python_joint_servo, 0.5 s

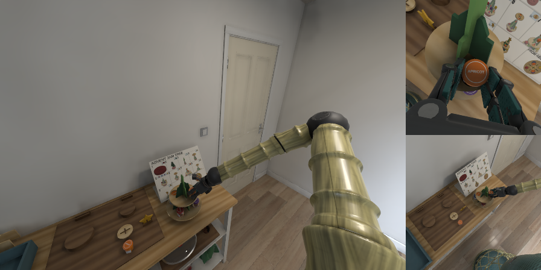R joints 130 56 24 124 -128 -23 -123, 696 -286 183, 52 30 -80, 51 -86 0, 42. Torso joints 804. Camera 132 -45 828, 81 -43 -40, -47 -88 0
arm.servo_j([2.260, 0.981, 0.417, 2.159, -2.232, -0.403, -2.151])
arm.gripper.move(0.042)
torso.move(0.804)

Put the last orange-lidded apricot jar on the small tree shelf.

arm.servo_j([2.261, 0.982, 0.416, 2.159, -2.232, -0.402, -2.152])
arm.gripper.move(0.053)
